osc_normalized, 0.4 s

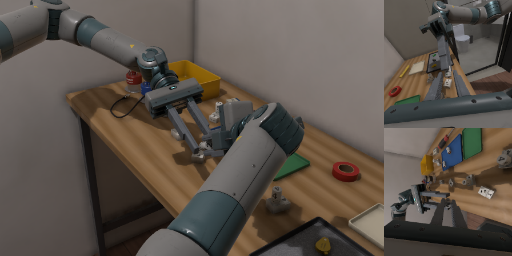R 565 323 947, -39 73 -56, 16 -55 -82, 20. L 550 347 936, 53 -75 -40, -84 -53 -13, 33. Camera 584 -402 1392, -7 87 -49, 100 8 1

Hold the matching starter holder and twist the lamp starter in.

[0.000, 0.000, 0.000, 0.000, 0.000, 0.000, 0.99, -0.039, 0.094, -0.019, -0.003, 0.002, 0.026, 0.07]
